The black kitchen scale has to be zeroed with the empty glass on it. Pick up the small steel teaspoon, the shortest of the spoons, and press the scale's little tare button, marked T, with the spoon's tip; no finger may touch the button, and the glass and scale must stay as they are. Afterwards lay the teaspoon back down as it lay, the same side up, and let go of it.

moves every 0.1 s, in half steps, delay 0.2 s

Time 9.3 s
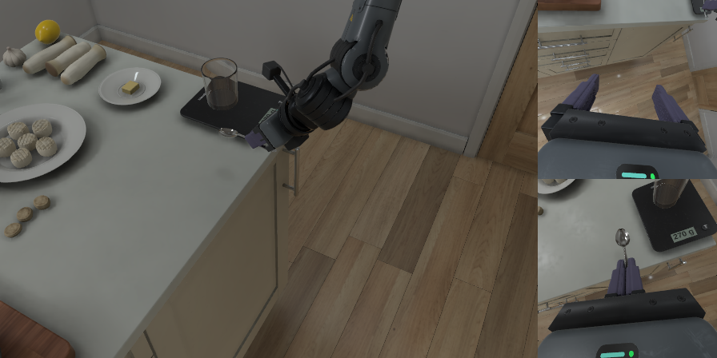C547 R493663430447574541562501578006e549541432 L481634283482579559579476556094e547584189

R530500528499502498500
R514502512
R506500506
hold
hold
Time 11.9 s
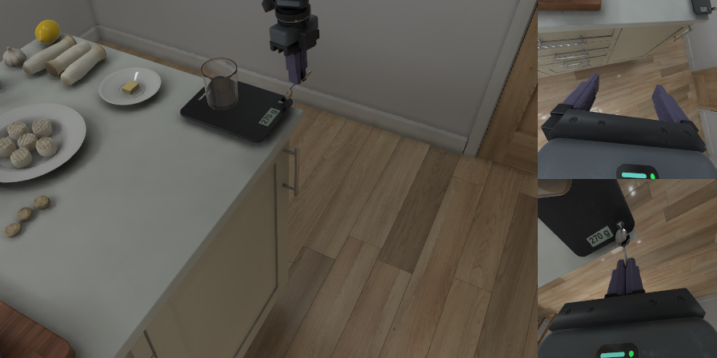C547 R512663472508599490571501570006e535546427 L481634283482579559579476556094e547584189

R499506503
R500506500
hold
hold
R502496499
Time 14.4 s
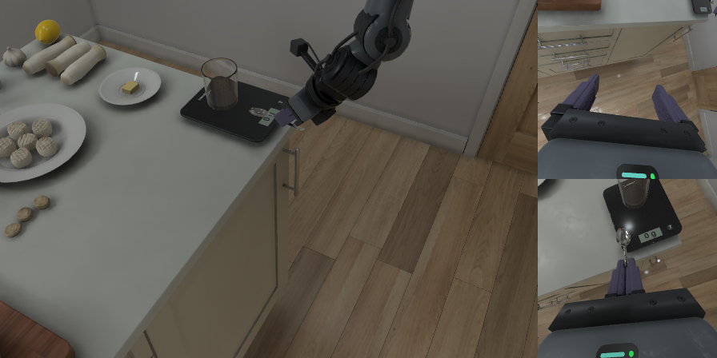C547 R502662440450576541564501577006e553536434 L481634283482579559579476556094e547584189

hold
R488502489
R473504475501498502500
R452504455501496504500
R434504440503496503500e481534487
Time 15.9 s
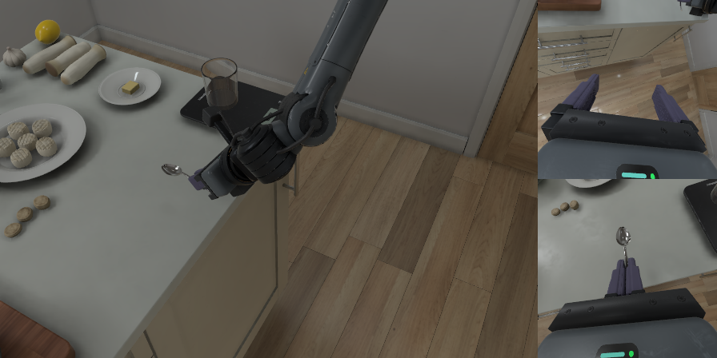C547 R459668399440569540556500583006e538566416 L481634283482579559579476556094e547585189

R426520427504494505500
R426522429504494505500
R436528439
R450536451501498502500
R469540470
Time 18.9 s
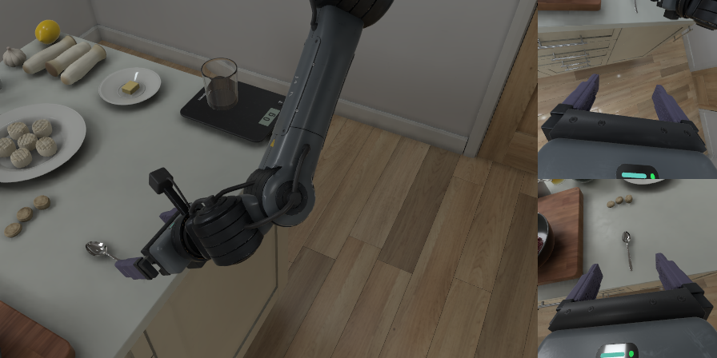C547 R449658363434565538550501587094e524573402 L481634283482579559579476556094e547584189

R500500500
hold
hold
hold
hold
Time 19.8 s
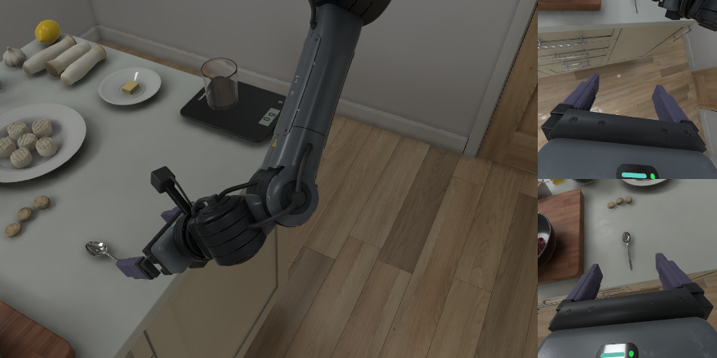C547 R449657363434565538550501587094e524573402 L481634283482579559579476556094e547585189

done
